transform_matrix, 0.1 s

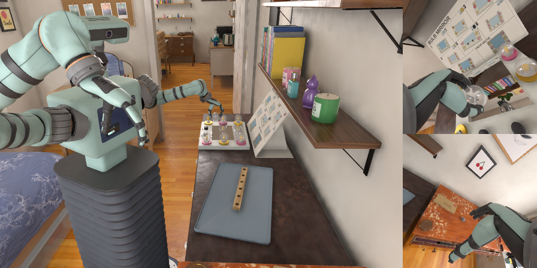R 452 -330 494, 0 0 -100, 100 0 0, 81, tips 13 -10 103, 18 89 104, 3 90 105. L 180 629 138, 0 -1 -100, -72 -70 1, 41, tips 12 -12 104, 17 -65 105, 3 -65 105. Base. Camera 810 -661 713, -44 79 -43, 88 48 -2
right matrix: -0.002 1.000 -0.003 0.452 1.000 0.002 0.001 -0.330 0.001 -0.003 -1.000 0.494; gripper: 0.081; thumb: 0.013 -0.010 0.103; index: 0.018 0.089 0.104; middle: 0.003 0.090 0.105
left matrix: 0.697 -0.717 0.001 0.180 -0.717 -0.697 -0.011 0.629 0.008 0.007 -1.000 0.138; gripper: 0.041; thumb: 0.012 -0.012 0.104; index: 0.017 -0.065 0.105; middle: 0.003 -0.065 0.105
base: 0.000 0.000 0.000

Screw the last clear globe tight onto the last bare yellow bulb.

right matrix: -0.002 1.000 -0.003 0.452 1.000 0.002 0.002 -0.330 0.002 -0.003 -1.000 0.494
left matrix: 0.751 -0.660 -0.002 0.135 -0.660 -0.751 0.001 0.677 -0.002 0.001 -1.000 0.138; gripper: 0.026; thumb: 0.012 -0.023 0.102; index: 0.018 -0.059 0.104; middle: 0.003 -0.061 0.104
